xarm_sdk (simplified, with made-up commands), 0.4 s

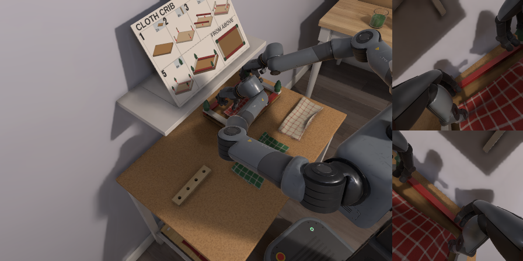R 751 -182 72, 0 -1 -100, 96 28 0, 41, tips 17 18 123, 26 75 124, 6 75 124, -13 40 67. L 693 3 70, 7 4 -100, -96 -28 -8, 41, tips 17 -18 124, 26 -75 124, 6 -76 124, -13 -40 67. Base. Camera -42 614 1058, 55 -32 -77, -59 -80 -9
right.set_servo_cartesian([750.6, -181.7, 71.6, -180.0, 0.4, 106.5])
right.set_gripper_position(360)
right.move_thumb(16.5, 18.1, 123.4)
right.move_index(26.1, 75.3, 124.4)
right.move_middle(5.6, 75.3, 124.3)
right.move_ring(-13.1, 40.3, 66.5)
left.set_servo_cartesian([692.8, 3.4, 70.5, -175.6, 1.2, -73.8])
left.set_gripper_position(361)
left.move_thumb(16.9, -18.1, 123.6)
left.move_index(26.1, -75.1, 124.5)
left.move_middle(5.6, -75.7, 124.3)
left.move_ring(-13.1, -40.4, 66.5)
base.move(0.0, 0.0, 0.0)

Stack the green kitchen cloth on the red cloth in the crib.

right.set_servo_cartesian([721.4, -186.6, 81.2, -180.8, 0.4, 104.7])
right.set_gripper_position(395)
right.move_thumb(16.5, 16.1, 123.4)
right.move_index(26.1, 77.3, 124.3)
right.move_middle(5.6, 77.3, 124.3)
right.move_ring(-13.3, 40.3, 66.6)
left.set_servo_cartesian([664.7, -0.2, 81.1, -176.1, 0.9, -75.1])
left.set_gripper_position(396)
left.move_thumb(16.9, -16.1, 123.6)
left.move_index(26.1, -77.1, 124.5)
left.move_middle(5.6, -77.7, 124.3)
left.move_ring(-13.2, -40.6, 66.5)
